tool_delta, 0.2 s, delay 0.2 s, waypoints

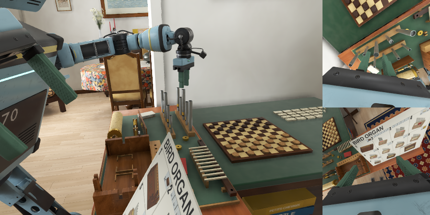R -144 88 227, 50 87 7, -5 11 -99, 110. L 92 243 926, -1 100 1, -58 0 -82, 34. Base. Camera 453, -2 36 93, 100 5 0

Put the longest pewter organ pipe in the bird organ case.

R500500500 L499501521500501498500 B500500500
